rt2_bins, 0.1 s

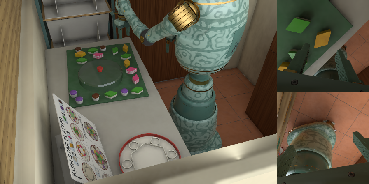R 294 -175 -7, 0 1 -100, 0 -100 -1, 110. L 524 53 117, -1 -1 -100, -24 -97 1, 50. Base. Camera -421 1286 1034, 42 -61 -67, -83 -56 0

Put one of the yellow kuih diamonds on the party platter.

0 128 128 128 128 128 128 0 128 128 126 128 128 115 139 128 128 128
